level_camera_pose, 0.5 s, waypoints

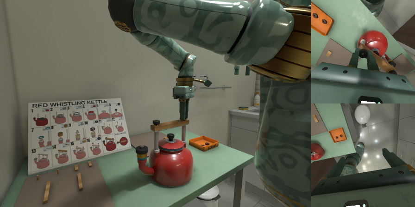R 500 -66 826, -2 100 2, 84 1 54, 110. L 114 126 555, 0 100 0, -50 0 -86, 23. Base. Camera 345, 0 13 99, 100 0 0
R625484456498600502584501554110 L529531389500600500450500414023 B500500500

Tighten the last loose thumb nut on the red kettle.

L528532389500600500435500424014
